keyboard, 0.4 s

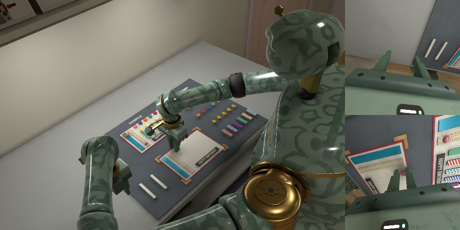R -65 863 770, 0 100 0, -69 0 72, 17. L -228 784 512, 0 100 0, 72 0 69, 60. Base. Camera 893, -6 67 74, 100 8 0

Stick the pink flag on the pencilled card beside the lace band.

R> f1 q4 x17
